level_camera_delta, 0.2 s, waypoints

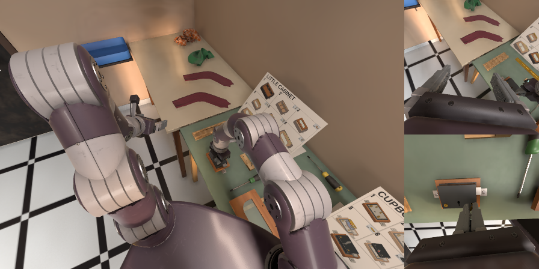R 81 786 416, 0 100 0, 54 -1 -84, 8. L -200 551 473, 17 66 73, 96 5 -27, 94. Base. Camera 862, 0 81 59, 100 0 0

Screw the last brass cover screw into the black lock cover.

R499504500500500500493 L500500500500500500500 B500500500
